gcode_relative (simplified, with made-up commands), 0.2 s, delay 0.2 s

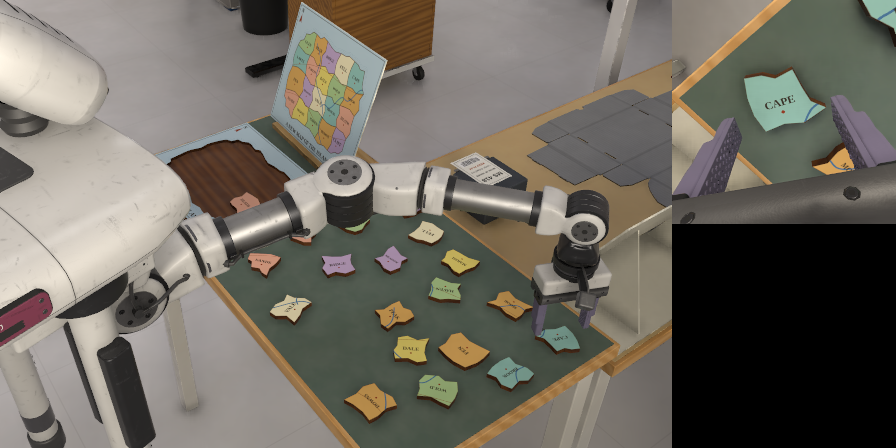R 754 -453 42, 1 -1 -100, -78 63 -1, 73. Base. Camera -172 -760 973, 59 51 -62, 65 -76 -1

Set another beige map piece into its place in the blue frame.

G91 G1 X0.0 Y1.0 Z-2.9
